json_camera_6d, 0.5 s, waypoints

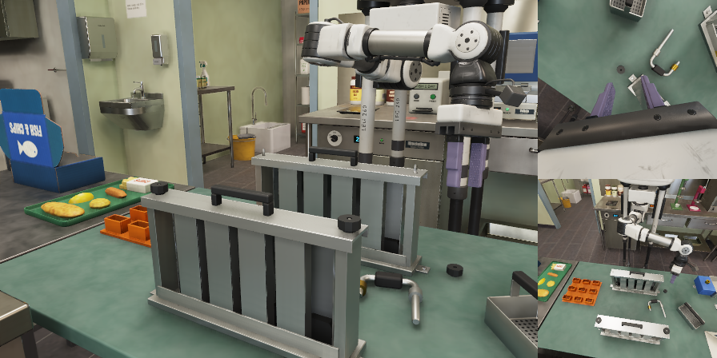R 328 2 737, -5 100 7, -86 -1 -51, 46. Base. Camera 387, -3 -96 -27
{"arm": {"position": [0.328, 0.002, 0.737], "rotation": [0.504, 0.090, -0.859, -0.862, -0.006, -0.507], "gripper": 0.046}, "base": [0.000, 0.000, 0.000]}

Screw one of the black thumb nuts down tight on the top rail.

{"arm": {"position": [0.332, 0.137, 0.777], "rotation": [0.824, 0.131, -0.551, -0.565, 0.272, -0.779], "gripper": 0.046}, "base": [0.000, 0.000, 0.000]}
